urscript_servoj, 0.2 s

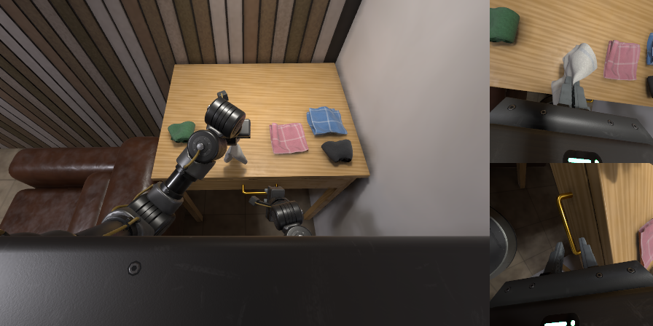R joints -12 6 -38 100 24 -50 -75, 389 -87 793, 57 16 -81, 82 -6 56, 30. L joints 23 0 -41 105 6 -102 34, 526 35 996, 41 -5 -91, -3 -100 4, 2. Torso joints 901. Base. Head 0 62. Camera 115 0 1577, 47 0 -88, 0 -100 0
servoj([-0.2075, 0.1063, -0.6553, 1.7445, 0.4136, -0.8754, -1.3141]) # right
rq_move(186) # right
servoj([0.4040, -0.0061, -0.7071, 1.8252, 0.1122, -1.7865, 0.5901]) # left
rq_move(250) # left
set_torso([0.901])
set_base([0.000, 0.000, 0.0000])
set_head([-0.0003, 1.0816])

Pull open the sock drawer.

servoj([-0.1948, 0.0905, -0.6796, 1.6851, 0.4426, -0.8328, -1.3328]) # right
rq_move(255) # left
set_base([0.000, 0.000, 0.0002])
